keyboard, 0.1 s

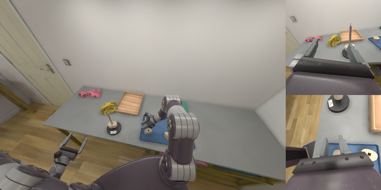R -4 792 430, -70 71 -3, -4 0 100, 35. L -432 653 270, 13 7 99, 92 35 -14, 94. Base. Head -18 43. Camera 920, 0 69 72, 100 0 0

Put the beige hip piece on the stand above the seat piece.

R> f1 z4
